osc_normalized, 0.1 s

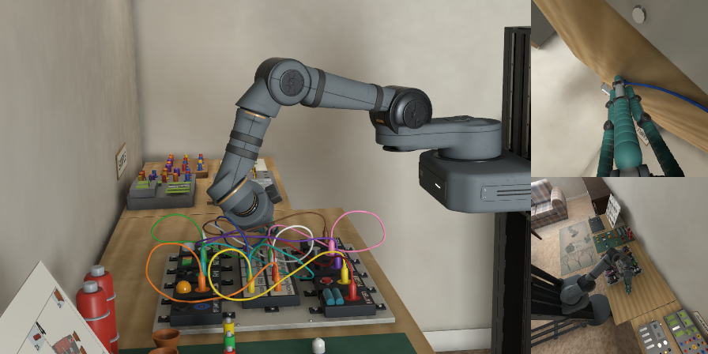R 502 -87 24, -29 -82 -50, 16 47 -87, 23. Camera 596 1640 515, -5 -98 -21, -100 6 -3

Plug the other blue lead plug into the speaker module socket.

[-0.001, -0.002, -0.008, 0.000, 0.000, 0.000, 1.00]
